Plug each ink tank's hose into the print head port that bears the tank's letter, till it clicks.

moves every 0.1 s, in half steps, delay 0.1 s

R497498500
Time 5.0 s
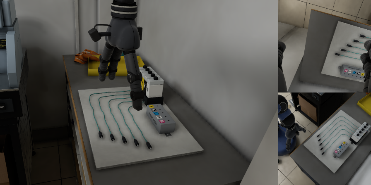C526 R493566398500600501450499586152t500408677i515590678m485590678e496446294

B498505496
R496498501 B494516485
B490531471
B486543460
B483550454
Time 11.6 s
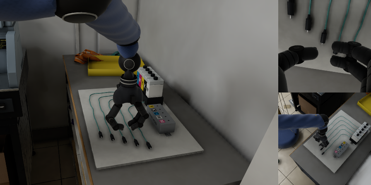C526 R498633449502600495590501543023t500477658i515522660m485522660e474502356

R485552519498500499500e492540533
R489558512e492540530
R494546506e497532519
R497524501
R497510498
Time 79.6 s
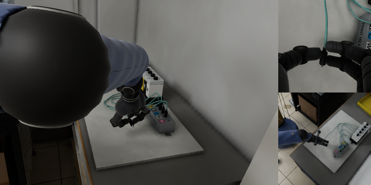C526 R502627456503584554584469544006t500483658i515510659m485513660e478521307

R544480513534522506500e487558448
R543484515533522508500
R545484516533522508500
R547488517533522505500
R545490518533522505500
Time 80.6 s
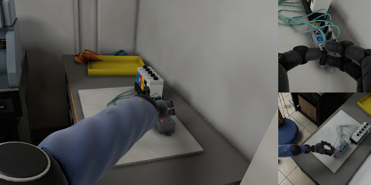C526 R528619464524545586595471488006t500483658i515510659m485513660e470551291

R542510528533522505500e475580527
R536512532533522505500e472584534
R530518530532524507500e466590540
R523518527533524505500e462590542
R514518522533524505500e459588543
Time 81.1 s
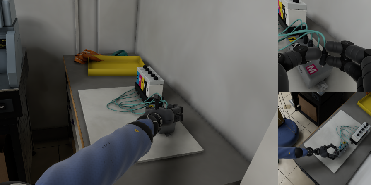C526 R541622472541520589591486461006t500483658i515510659m485513660e462575299

R505514518527520503500
R501510513519516503500
R500504507512510501500
hold
R496498502503502499500
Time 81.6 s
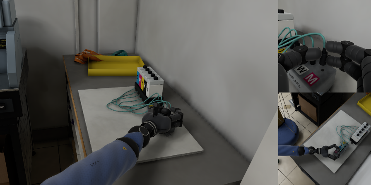C526 R543625474552507585585497448006t500483658i515510659m485513660e456586305

hold
hold
R496500502499500494500
R494506501498500492500
R494508501
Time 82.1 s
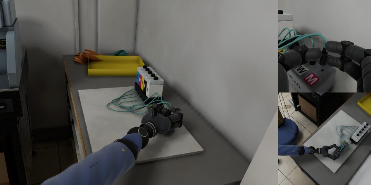C526 R543625474553505585585496447006t500483658i515510659m485513660e456587305

R497506501
R497504501
R497504501
R497504501
R497504501
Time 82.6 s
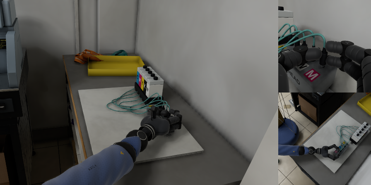C526 R543628474553504585585494447006t500483658i515510659m485513660e455589306

R497506501
R497496501
hold
hold
hold
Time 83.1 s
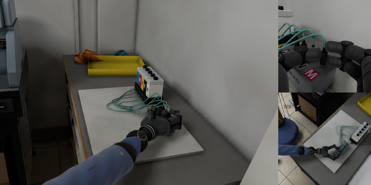C526 R543628474553504585585494447006t500484658i515510659m485514660e455589306

hold
hold
R498498503503500502500t500509496i500493497m500492496
R499498502504502505500t500511494i500491496m500490495
R497500501t500511494i500491495m500489495
R496502499501500503500t500511494i500491495
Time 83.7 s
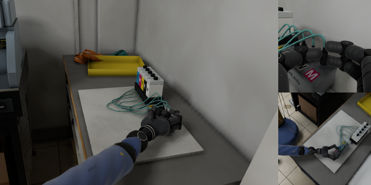C526 R543628474553504585585497447005t500484658i515509660m485514660e454590306

R496508499
R497512501
R497514501
R496518499
R496522499
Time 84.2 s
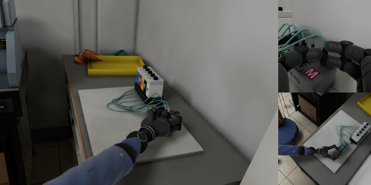C526 R543629474553504585585498447004t500485658i515509660m485513660e454591306

R497524501
hold
hold
R497510501
R497502501
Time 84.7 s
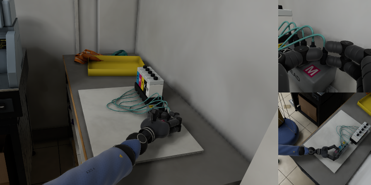C526 R543630474553504585585498447004t500485658i515509659m485513661e453591307

hold
R497502501
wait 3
R497498501
R497496501e503494502
hold
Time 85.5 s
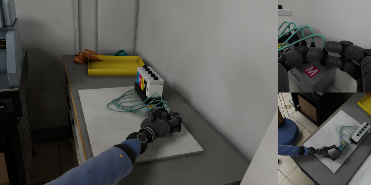C526 R543630474553504585585498447004t500485658i515509659m485513661e453591306

hold
R496494502
hold
R497496501
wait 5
Rt500511494i500490495m500489494
Rt500509495i500493496m500491495
Rt500502498i500501499m500498498
Rt500494501i500510500m500506499
Rt500492501i500512500m500508499
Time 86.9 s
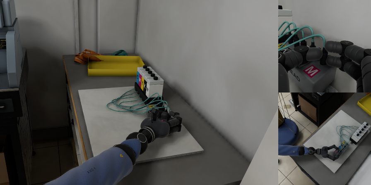C526 R543630474553504585585498447005t500484658i515510660m485514661e454591306

Rt500492502i500511501m500508500
Rt500496500i500506500m500505500
Ri500502500m500501500
hold
R493494496
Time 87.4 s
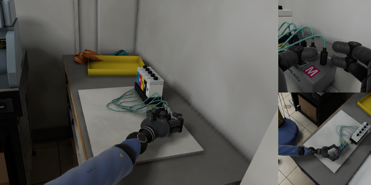C526 R543629474553504585585498447024t500476658i515522660m485522660e454590306

R487490484t500501500
R478480471
R472466462t500499500i500501500m500501500
R473446458t500491500i500509500m500510500e504478440
R472426459t500487502i500513502m500514502e508466438
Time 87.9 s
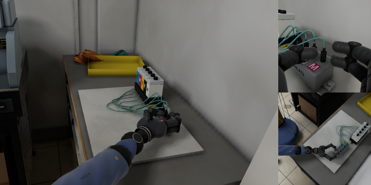C526 R538624467553505584585498447024t500476658i515523660m485522660e453590298

R476414467e511462445
R481412475t500494501m500506501e511462455
R487420487e512466467
R493430493e512470479
R494448498
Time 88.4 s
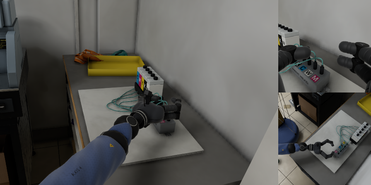C526 R534604459553505584585498447049t500463660i515535662m485535662e455580284

R496460499
R497478501
R497490501
hold
hold
